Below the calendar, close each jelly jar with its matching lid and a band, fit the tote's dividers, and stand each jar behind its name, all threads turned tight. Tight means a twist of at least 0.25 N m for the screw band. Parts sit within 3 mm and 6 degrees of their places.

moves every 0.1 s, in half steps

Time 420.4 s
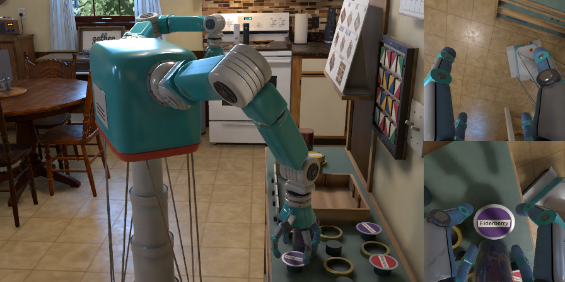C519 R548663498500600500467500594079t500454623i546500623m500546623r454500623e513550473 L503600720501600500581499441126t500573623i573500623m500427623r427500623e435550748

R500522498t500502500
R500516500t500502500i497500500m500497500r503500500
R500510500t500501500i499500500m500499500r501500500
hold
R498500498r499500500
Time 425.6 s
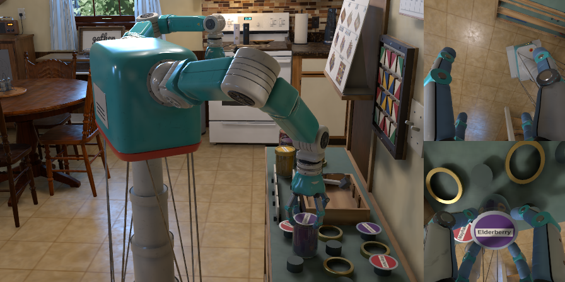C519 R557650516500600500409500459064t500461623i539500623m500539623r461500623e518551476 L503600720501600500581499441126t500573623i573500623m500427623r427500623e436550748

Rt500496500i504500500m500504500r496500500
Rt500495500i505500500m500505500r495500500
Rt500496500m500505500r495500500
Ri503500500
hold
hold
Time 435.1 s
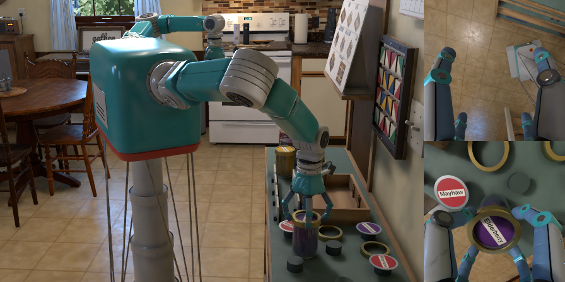C519 R557650516500600500480500402067t500459623i540500623m500539623r460500623e517552475 L503600720501600500581499441126t500573623i573500623m500427623r427500623e436550748

R500502500500596500500
R500502500500594500500
R500502500500594500500i482499496r518499496
R500502500500596500500i482499496r518499496
R500504500500596500500i482499496r518499496
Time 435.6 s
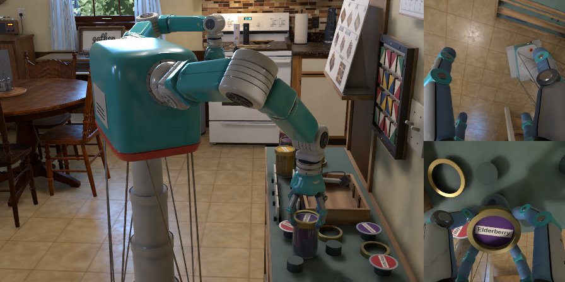C519 R557650516500600500411500454066t500459623i540500623m500539623r460500623e517552475 L503600720501600500581499441126t500573623i573500623m500427623r427500623e436550748

R500504500500596500500i482499496r518499496
R500502500500596502500i482499496r518499496
R500502500500594502500i482499496r518499496
R500502500500594500500i482499496r518499496
R500502500500596500500i482499496r518499496
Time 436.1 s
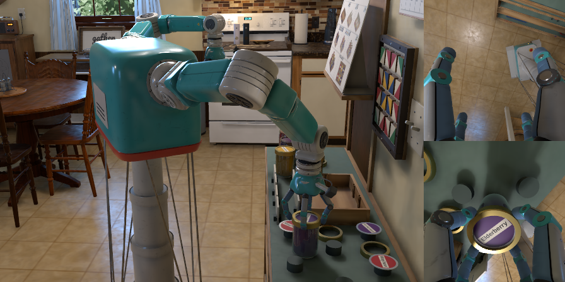C519 R557650516501600500408501540066t500459623i540500623m500539623r460500623e517552475 L503600720501600500581499441126t500573623i573500623m500427623r427500623e436550748

R500504500500596502500i482499496r518499496
R500504500500596502500i482499496r518499496
R500502498500596500500i482499496r518499496
R500502498500594500500i482499496r518499496
R500504500500596502500i482499496r518499496
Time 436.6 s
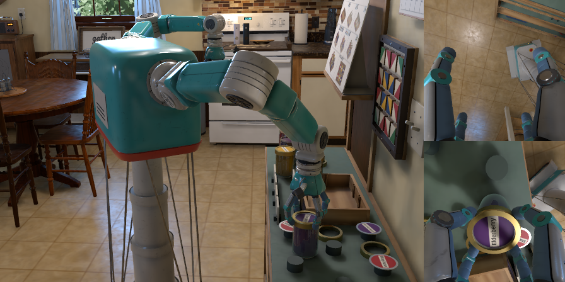C519 R557650516500600500473501596066t500459623i540500623m500539623r460500623e517553475 L503600720501600500581499441126t500573623i573500623m500427623r427500623e436550748

R500504498500596502500i482499496r518499496
R500502498500594500500i482499496r518499496
R500502498500570500500i482499496r518499496
R500502498500532500500i482498496r518498496
Ri482498496r518498496
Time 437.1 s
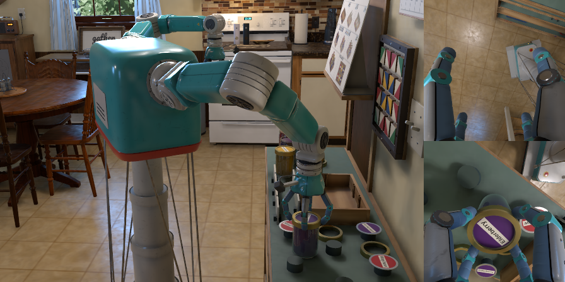C519 R557651516500600499530501595066t500459623i540500623m500539623r460500623e517553475 L503600720501600500581499441126t500573623i573500623m500427623r427500623e436550748

R500502498502502500500i482498496r518498496
Ri482498496r518498496
R500498500500500500500i483498496m500484497r517498496
Rt500505499i492499499m500492499r508499499
Rt500499500i500500501m500500501r500500501
Rt500498500i501500500m500502500r498500500
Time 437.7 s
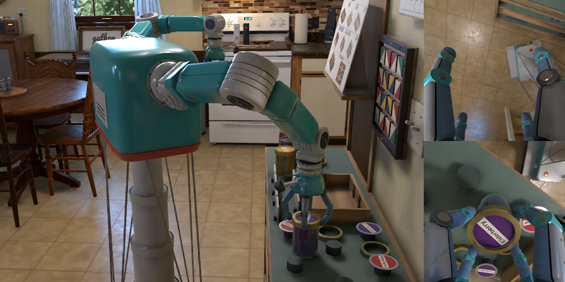C519 R557650516500600500531500595070t500457623i542500624m500540624r459500624e517553475 L503600720501600500581499441126t500573623i573500623m500427623r427500623e436550748

Rt500497500i503500500m500503500r497500500
Rt500497500i503500499m500504499r496500499
Rt500497500i503500500r497500500
Rt500499500m500503500r497500500
Rm500502500
R498498498500478500500i501500500
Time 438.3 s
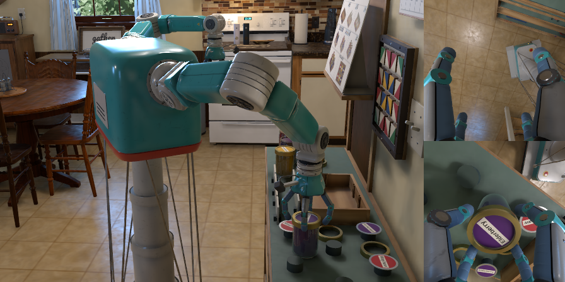C519 R557651516500600500529500596077t500454623i545500623m500545623r455500623e517553475 L503600720501600500581499441126t500573623i573500623m500427623r427500623e436550748

R498500498500442500500m500501500
R500500500500418500500
R500498500500410500500
R498498498500406500500
R498498498500406500500
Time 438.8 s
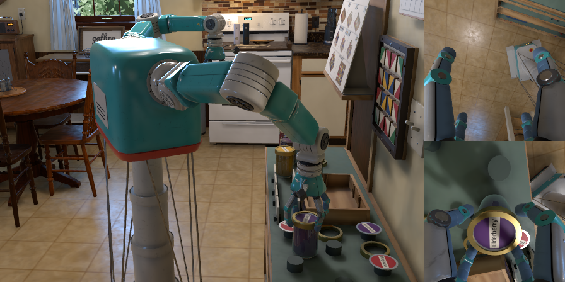C519 R557651516500600500452500588077t500455623i546500623m500545623r455500623e517553475 L503600720501600500581499441126t500573623i573500623m500427623r427500623e436550748

R500496500500406500500
R500496500500406500500
R498498500500406500500
R498498500502406500500
R498496498502406500500
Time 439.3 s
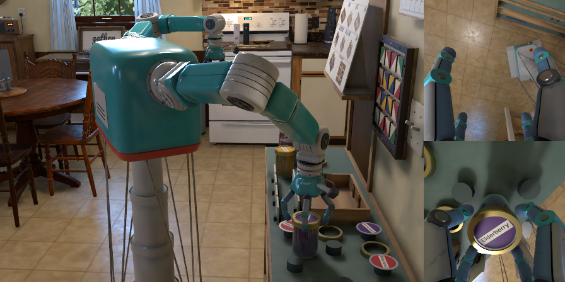C519 R557651516499600500402499518077t500455623i546500623m500545623r455500623e517553475 L503600720501600500581499441126t500573623i573500623m500427623r427500623e436550748

R500496498500406498500
R500498500500406498500
R498498500500406500500
R498496500500406500500
R500496500500406500500
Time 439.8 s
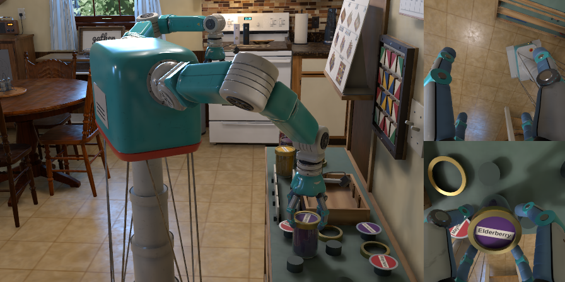C519 R557651516500600500424500435077t500455623i546500623m500545623r455500623e517553475 L503600720501600500581499441126t500573623i573500623m500427623r427500623e436550748

R500498498500406500500
R498498498502406500500
R498496500502414500500
R500496500500424500500t500501500i499500500m500499500r501500500
R500498500500446500500t500505500i495500500m500495500r505500500
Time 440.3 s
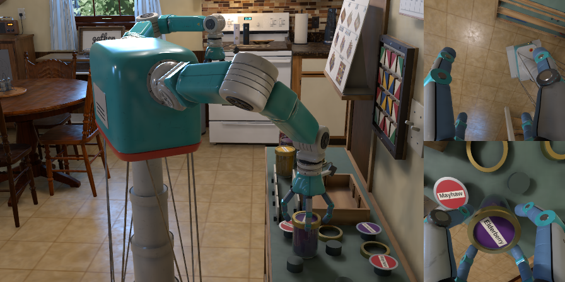C519 R557650516500600500492500400077t500455623i545500623m500545623r455500623e517553474 L503600720501600500581499441126t500573623i573500623m500427623r427500623e436550748

hold
Rt500505500i495500500m500495500r505500500
R498498500500500500500t500505500i495500500m500495500r501500500
Rt500499500i495500500m500500501
Rt500504499i494500499m500494499r507500499
Rt500511497i484500496m500483496r518500496
Rt500519495i474500492m500472492r528500492
Rt500520495i472500491m500472491r529500491
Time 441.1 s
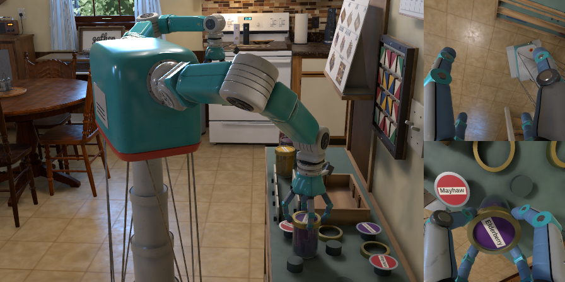C519 R557651516500600500497500400066t500460622i539500623m500540623r460500623e517553475 L503600720500600500581499441126t500573623i573500623m500427623r427500623e436550748

Rr528500492
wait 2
R500498498500508498500
R500502498500542500500
R500508498500576500500
R500512498500590500500
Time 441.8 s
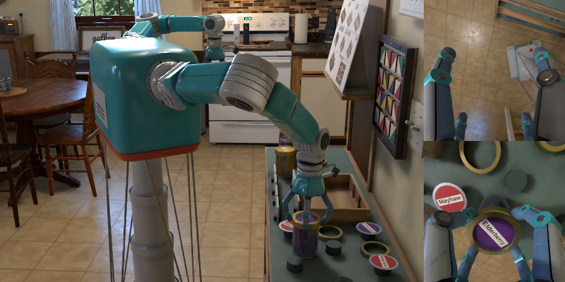C519 R557651516500600500468500405066t500460622i539500623m500540623r460500623e517554474 L503600720501600500581499441126t500573623i573500623m500427623r427500623e436550748

R500514498500592500500
R500514498500592502500
R500516498500592502500
R500516498498592500500
R498514498498592500500
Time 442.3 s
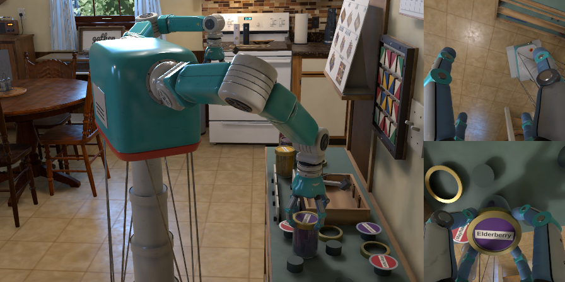C519 R557651516501600500407501462066t500461622i539500622m500540622r460500623e517554474 L502600720501600500581499441126t500573623i573500623m500427623r427500623e435550748

R498516498500592502500
R500516498500594502500
R498514498500594502500
R498516498500592502500
R498516498500592502500
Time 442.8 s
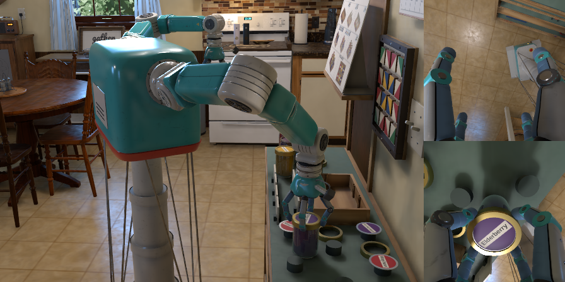C519 R557652516501600500411501546066t500461622i539500622m500540622r460500623e517554474 L503600720501600500581499441126t500573623i573500623m500427623r427500623e436550748

R498516498500592502500
R498516498500592502500
R498516498500592502500
R498516498500594502500
R498516498500594502500
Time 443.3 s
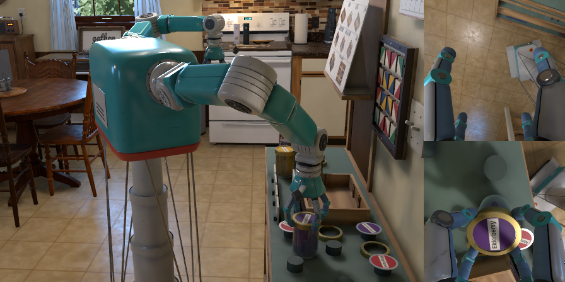C519 R557652516501600499477501597066t500461622i539500622m500540622r460500623e517555474 L503600720501600500581499441126t500573623i573500623m500427623r427500623e436550748

R498516496502594502500
R496518496502580504500
R494518496500546504500
hold
R502500498502490500500
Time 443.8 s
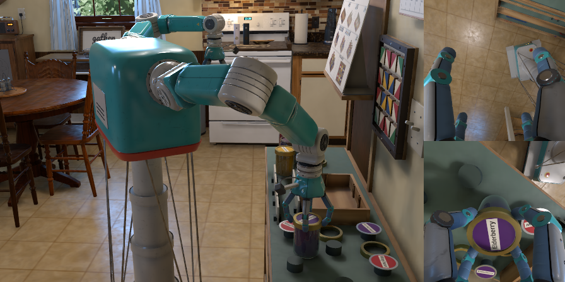C519 R558652516501600499529501596066t500461622i539500622m500540622r460500622e517555474 L503600720501600500581499441126t500573623i573500623m500427623r427500623e436550748

R502500498502490500500
hold
hold
R500502500500500500500
R500498500
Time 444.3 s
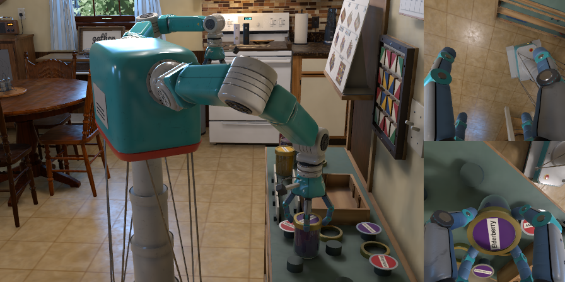C519 R558652516501600499525500597066t500461622i539500623m500540622r460500623e516555474 L503600720501600500581499441126t500573623i573500623m500427623r427500623e436550748

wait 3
Rt500512498i483500497m500483497r517500497
Rt500502500i497500500m500497500r503500500
Rt500499500i501500500m500501500r499500500
Rt500498500i502500500m500502500r498500500
Rt500497500i503500500m500503500r497500500
Rt500494500i506500500m500506500r494500500
Rt500494500i507500500
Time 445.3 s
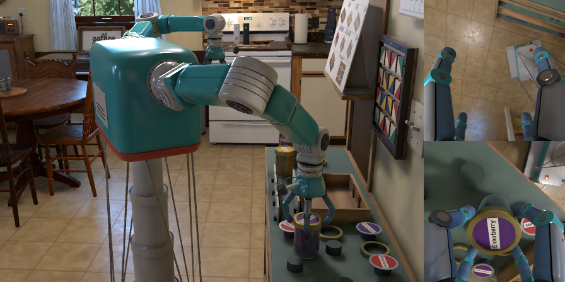C519 R558652516501600500524500597074t500456623i543500623m500544623r456500623e516555474 L503600720501600500581499441126t500573623i573500623m500427623r427500623e436550748

Rt500496500i505500500r496500500
hold
hold
R498492500
R498478500
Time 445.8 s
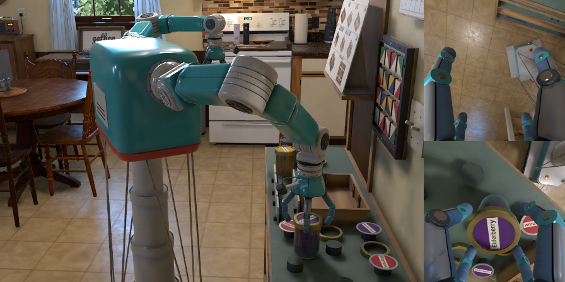C519 R558651516501600500524500597082t500452623i548500623m500547623r452500623e516555474 L503600720500600500581499441126t500573623i573500623m500427623r427500623e436550748

R500460508500492500500
R501446526500474500500
R498438550500458500500
R498440578500442500500
R495452602500432500500
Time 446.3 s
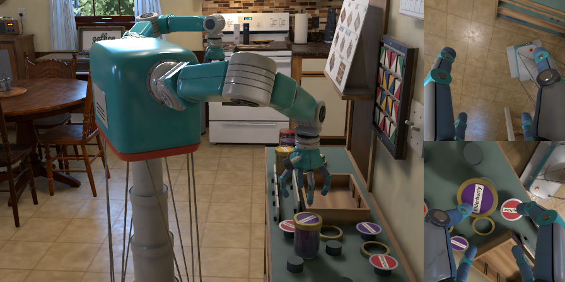C519 R558636530501600500488500599082t500452623i548500623m500547623r452500623e517552475 L503600720501600500581499441126t500573623i573500623m500427623r427500623e436550748

R496466616500430500500
R496474622498430502500
R496480626498430500500
R494482628500430500500e589566585
R494484626500430500500e583550597
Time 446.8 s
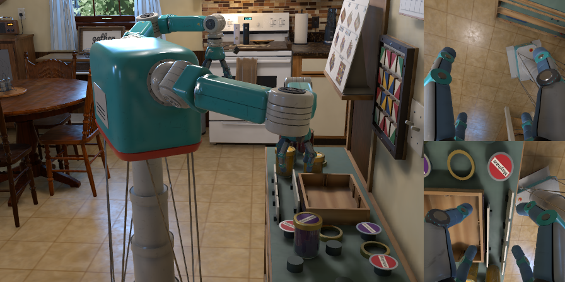C519 R557630564500600500429501570082t500452623i548500623m500548623r452500623e539572491 L503600720501600500581499441126t500573623i573500623m500427623r427500623e435550748

R494482626500430500500
R494482626500432500500
R494482624502432500500
R494484620502434502500
R493484610500440500500
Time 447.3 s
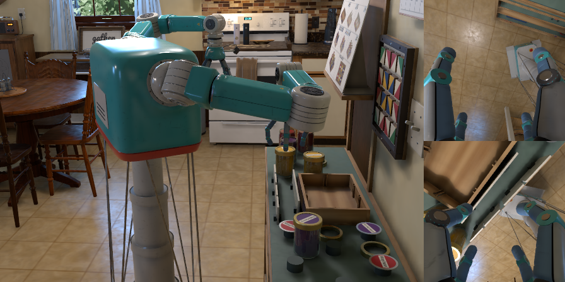C519 R556627598500600500401500513082t500452623i548500623m500548623r452500623e556580523 L503600720501600500581499441126t500573623i573500623m500427623r427500623e435550748

R495486592500450500500
R494490572502460500500
R496492550502472500500
R497494530502482500500
hold
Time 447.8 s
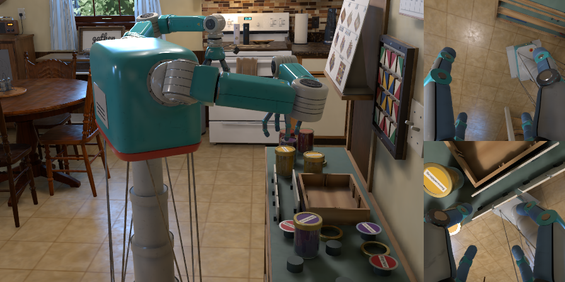C519 R555625613500600500401500484082t500452623i548500623m500548623r452500623e559579541 L503600720501600500581499441126t500573623i573500623m500427623r427500623e435550748

R498496502
hold
hold
B498500502
B488500512
B474499527
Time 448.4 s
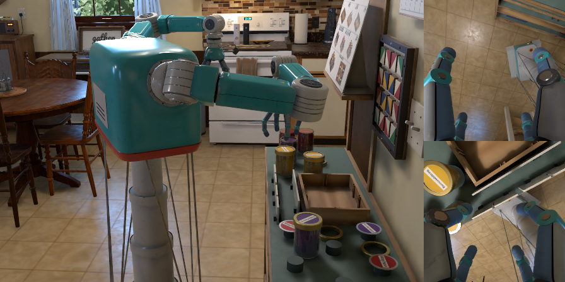C519 R554625614499600500401499483082t500452623i548500623m500548623r452500623e557579542 L501600720500600500582500442126t500573623i573500623m500427623r427500623e431550747

R488494496 L486494496 B461499540
R488494498 B451500550
L494496498 B445501560
L500498500 B444501566
R502498502 B448502568
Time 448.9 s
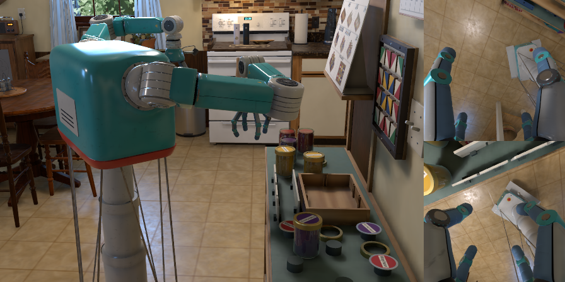C519 R527625616500600500405500468082t500452623i548500623m500548623r452500623e543579546 L458600713501600500589499455126t500573623i573500623m500427623r427500623e387550730

B456503563
B468504556
B483505546
B499505537
R503500503 B514505531
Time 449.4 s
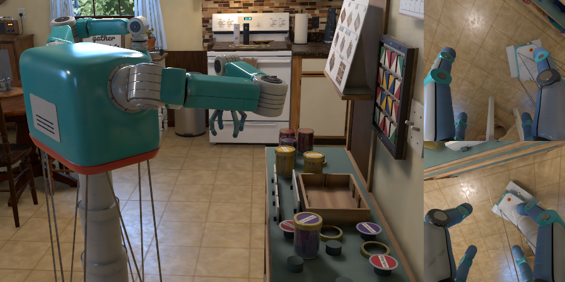C519 R511624623500600500410500456082t500452623i548500623m500548623r452500623e537579556 L430600709501600500595499468126t500573623i573500623m500427623r427500623e357550716

L506500502 B528505531
B540505530
B549505534
B556505545
B561506550
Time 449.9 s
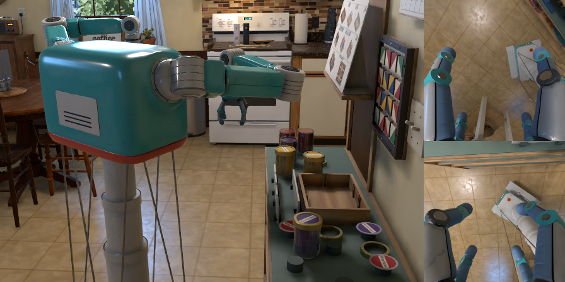C519 R518625659500600500421500438082t500452623i548500623m500548623r452500623e556579598 L420600726501600500599499488126t500573623i573500623m500427623r427500623e348550719

B561507548
L499498502 B558508544
B553509537
B544510526
B532512513
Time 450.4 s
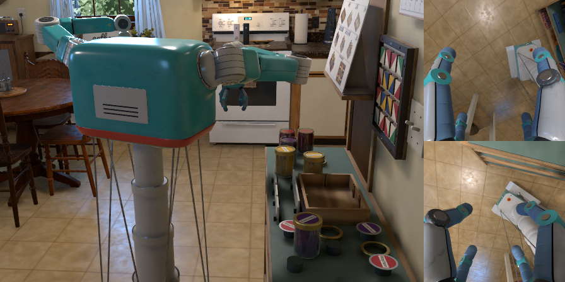C519 R519625704500600500438499422082t500452623i548500623m500548623r452500623e571579653 L409600747500600500599500511126t500573623i573500623m500427623r427500623e340550721

R500496494 L500496494 B519513499
B507514483
B501514471
L501496496 B500513471
B502512463
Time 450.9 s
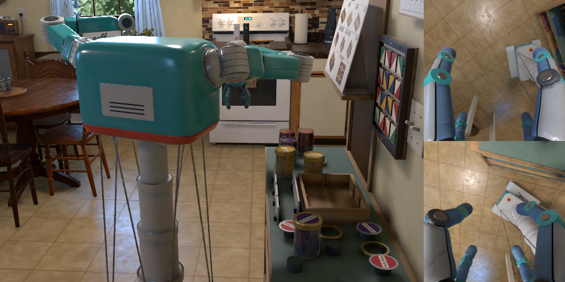C519 R523625707500600500436500423082t500452623i548500623m500548623r452500623e574579656 L414600752501600500600499509126t500573623i573500623m500427623r427500623e344550729

B503511450
R501498498 L502498501 B504510436
R504498495 L504496498 B506508428
B507506423
B508503416
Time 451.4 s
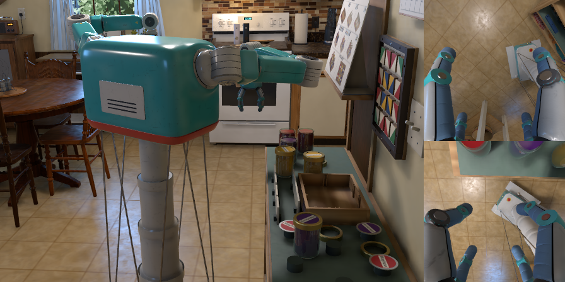C519 R538625695500600500422500437082t500452623i548500623m500548623r452500623e577579634 L440600762501600500599499489126t500573623i573500623m500427623r427500623e368550753

B509501415
L503498499 B510498419
B511495426
B510493434
L498498500 B509490444
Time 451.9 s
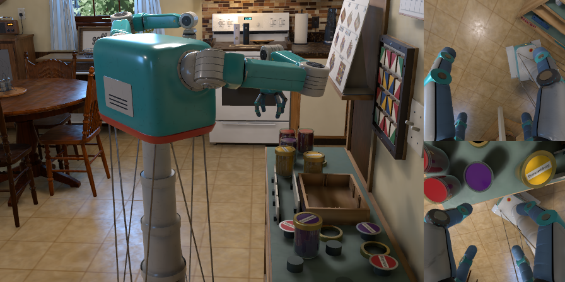C519 R554625672500600500407500462082t500452623i548500623m500548623r452500623e574579603 L480600765500600500592500461126t500573623i573500623m500427623r427500623e408550777

B508488457
B507486473
B505484486
R498498502 L494498501 B502483498
L492496499
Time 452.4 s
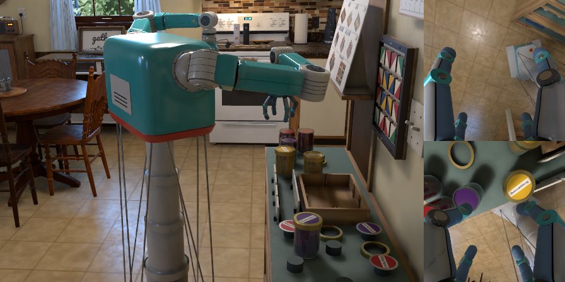C519 R560625664499600500404499473082t500452623i548500623m500548623r452500623e571579592 L496600764500600500587500451126t500573623i573500623m500427623r427500623e425550784

hold
hold
hold
hold
hold
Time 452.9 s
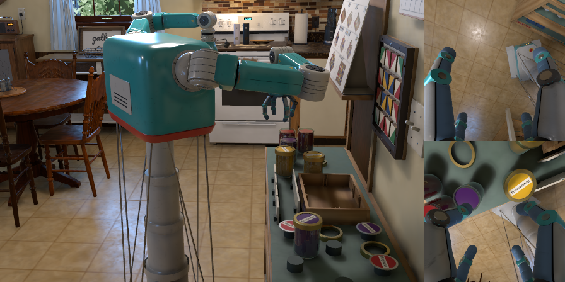C519 R560625664500600500404500473082t500452623i548500623m500548623r452500623e572579593 L495600764500600500587500451126t500573623i573500623m500427623r427500623e425550784

hold
hold
hold
B500500500
R498506500e500506500 L498506498e502520502
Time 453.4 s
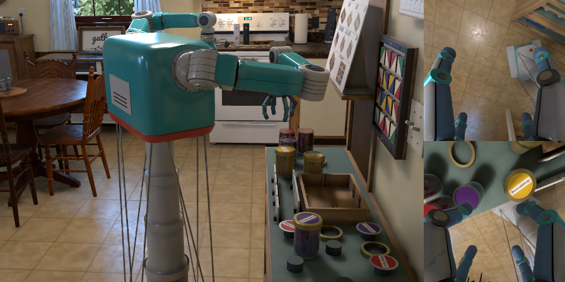C519 R560625664500600500404500473082t500452623i548500623m500548623r452500623e572579593 L495600764501600500587499451126t500573623i573500623m500427623r427500623e425550784

R500522500e500520500 L498522500e504550504
R496536498e500534500 L496536500e505568507
R496540498e500536498 L498542498e508568505
R500536498e502532498 L502536498e506558503
R500534498e502534498 L500532498e506560503
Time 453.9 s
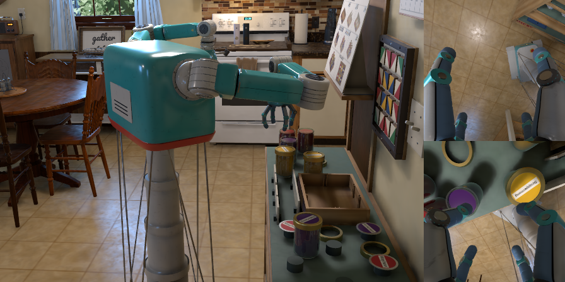C519 R560634664500600500404500472082t500452623i548500623m500548623r452500623e572587593 L495609764501600500587499451126t500573623i573500623m500427623r427500623e426566785

R498524498e502532500 L498524498e506558503
L498510500e508536501
Le504514500
hold
hold
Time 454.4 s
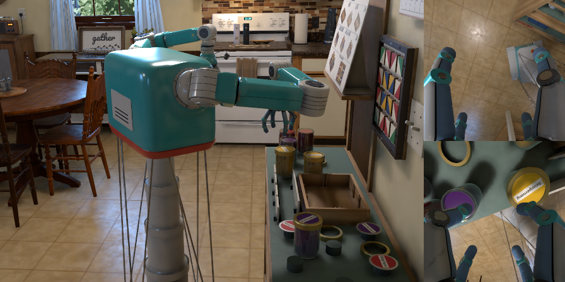C519 R559638664500600500404500472082t500452623i548500623m500548623r452500623e572591593 L495613764501600500587499452126t500573623i573500623m500427623r427500623e427574785

hold
R501498514500510500500t500496500i504500500m500504500r496500500
R503496530500520500500
R507496551500532500500
R516500566500544500500
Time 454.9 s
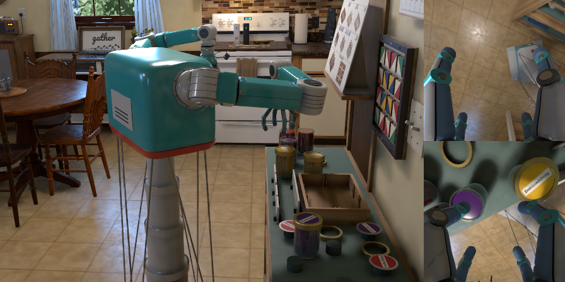C519 R561638670499600500401499487088t500449623i551500623m500551623r449500623e571591599 L495613764501600500587499451126t500573623i573500623m500427623r427500623e427574785

R527506581500558500500
R534510591500568500500
R536512596500572498500 L496498500
R536514592500570498500
R531514577500560498500
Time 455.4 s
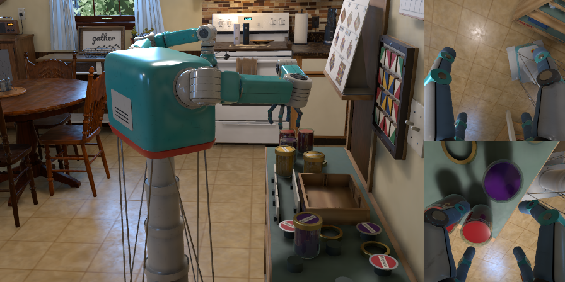C519 R570641694499600499412500547089t500449623i551500623m500551623r449500623e563591622 L495613764501600500587499451126t500573623i573500623m500427623r427500623e427574785

R525514560500550498500
R517516540502538498500
R508514521502526498500
R503506508
R500500502
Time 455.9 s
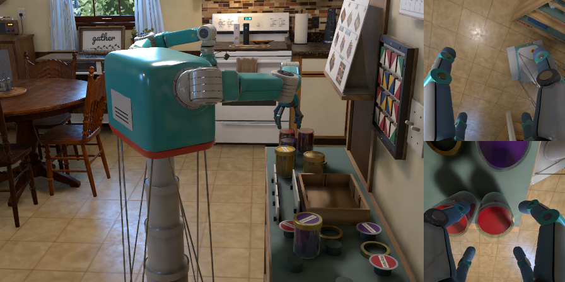C519 R574645704500600500430500572089t500449623i551500623m500551623r449500623e556590634 L495613764501600500587499451126t500573623i573500623m500427623r427500623e427574785

R498498498500500500500
R498498498
hold
R498498500
R498508498
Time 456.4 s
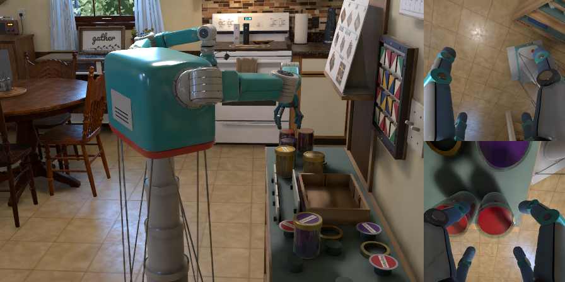C519 R574646704500600500430500572089t500449623i551500623m500551623r449500623e556591634 L495613764501600500587499451126t500573623i573500623m500427623r427500623e427574785

R498522498
R498532498
R498538500t500504500i496500500m500497500r504500500
R498536500t500506500i493500500m500493500r507500500
R498528500t500503500i497500500m500497500r503500500
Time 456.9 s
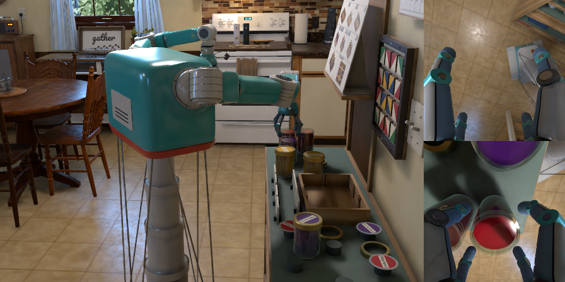C519 R574654704500600500430500571084t500451623i549500623m500549623r451500623e555595635 L495613764501600500587499451126t500573623i573500623m500427623r427500623e427574785

R498518498t500505500i494500500m500493500r506500500
R498510498t500499500i501500500m500501500r499500500
R498504500
hold
hold
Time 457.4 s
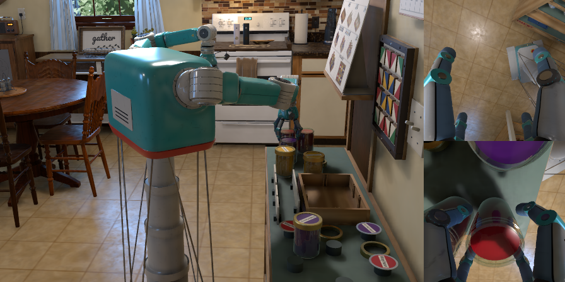C519 R574658704500600500430500571081t500453623i547500623m500547623r453500623e554597635 L495613764501600500587499451126t500573623i573500623m500427623r427500623e427574785

Rt500505500i495500500m500495500r505500500
hold
Rt500505500
Rt500505500i495500500m500495500r505500500
Rt500505500i495500500m500495500r505500500
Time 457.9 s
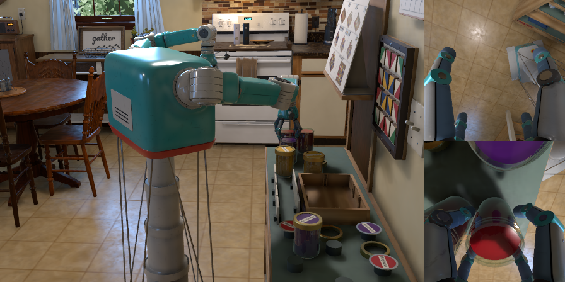C519 R574658704500600500430500571071t500458623i542500623m500542623r458500623e554597635 L495613764501600500587499451126t500573623i573500623m500427623r427500623e427574785

Rt500505500i495500500m500495500r505500500
Rt500505500i495500500m500495500r505500500
Rt500505500i495500500m500495500r505500500
Rt500499500i501500500m500500501r505500500
Rt500504499i493500499m500494499r506500499
Rt500513497i480500495m500480495r519500495
Rt500523493i468500488m500468488r530500488
Rt500524492i466500486m500466486r533500486
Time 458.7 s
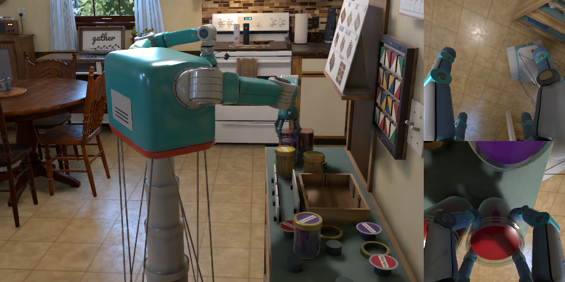C519 R574658704500600500430500571059t500464623i537500623m500536623r465500623e554597635 L495613764501600500587499451126t500573623i573500623m500427623r427500623e427574785

Rm500467486
hold
hold
hold
hold
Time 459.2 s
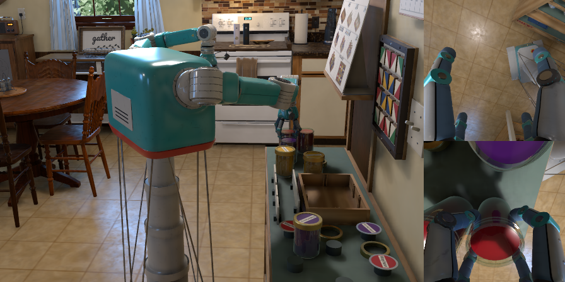C519 R574658704500600500430500571059t500464623i537500623m500536623r465500623e554597635 L495613764501600500587499451126t500573623i573500623m500427623r427500623e427574785

hold
R498496500
hold
hold
R496480500
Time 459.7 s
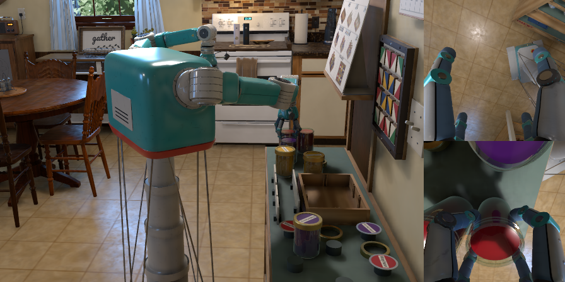C519 R574658704500600499430500571059t500464623i537500623m500536623r465500623e554597635 L495613764501600500587499451126t500573623i573500623m500427623r427500623e427574785

R492460497
R489436493502502500500 L498496498
R485418487500504500500
R485406471500506500500
R486400455500508500500
